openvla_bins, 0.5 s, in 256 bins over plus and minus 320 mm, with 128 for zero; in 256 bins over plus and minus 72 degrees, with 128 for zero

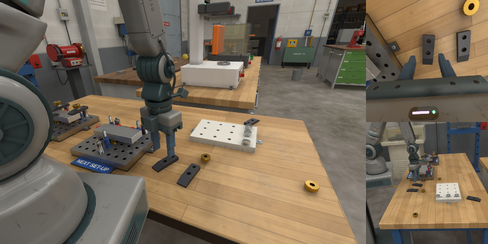R -56 76 505, 3 90 44, 78 25 -57, 46. Base. Camera 342, -3 -90 -44

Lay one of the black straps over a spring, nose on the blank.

129 132 129 128 137 133 108 128 128 128
